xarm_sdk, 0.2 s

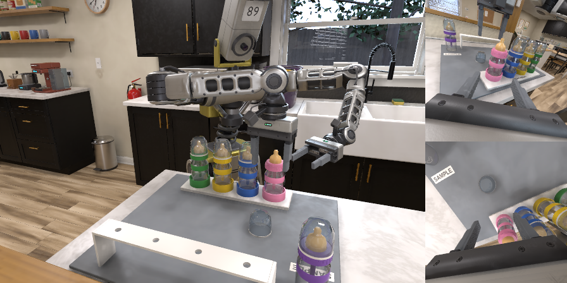R 506 -163 164, 0 0 -100, -87 -50 0, 72. L 435 28 104, 14 -97 -17, -99 -14 0, 68. Base. Camera 1025 -578 450, -85 42 -33, 45 90 -2
right.set_servo_cartesian([505.8, -162.6, 163.9, 179.9, 0.1, -60.1])
right.set_gripper_position(559)
left.set_servo_cartesian([434.9, 27.8, 103.7, -179.8, -80.0, -81.9])
left.set_gripper_position(523)
base.move(0.0, 0.0, 0.0)

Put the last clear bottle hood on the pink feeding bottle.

right.set_servo_cartesian([526.7, -188.4, 133.3, 179.9, 0.1, -50.7])
left.set_servo_cartesian([434.1, 30.1, 103.7, -179.8, -80.0, -82.1])
base.move(-0.1, -0.1, 0.0)
